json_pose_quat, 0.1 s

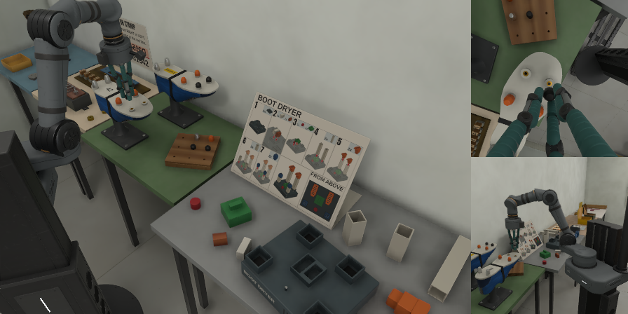R 360 -352 292, 0 0 -100, -98 -19 0, 22. Base. Camera -899 -469 992, 75 -16 -65, -24 -97 -4
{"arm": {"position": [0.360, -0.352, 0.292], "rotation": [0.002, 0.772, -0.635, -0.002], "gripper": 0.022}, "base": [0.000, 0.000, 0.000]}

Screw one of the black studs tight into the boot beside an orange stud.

{"arm": {"position": [0.360, -0.352, 0.287], "rotation": [0.002, 0.781, -0.625, -0.002], "gripper": 0.017}}
